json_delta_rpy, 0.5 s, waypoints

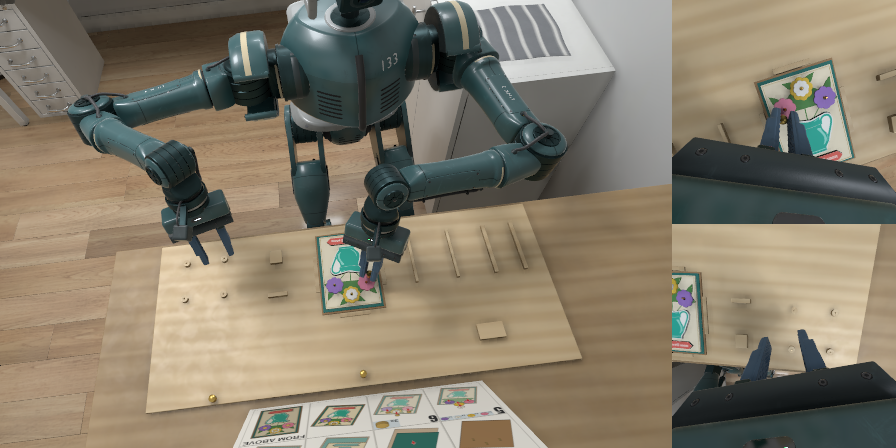R 402 -330 105, 30 7 -95, 22 -98 -1, 38. L 470 -47 48, 29 -19 -94, -55 -84 0, 12. Base. Camera 821 -126 851, -51 3 -86, 16 99 -5

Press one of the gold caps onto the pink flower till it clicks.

{"right": {"position": {"x": 0.3, "y": 0.0, "z": 0.0}}, "left": {"position": {"x": 9.2, "y": -8.1, "z": -1.2}, "grip": 0.00}, "base": {"forward": -0.2, "left": 0.0, "turn_left": 0.0}}
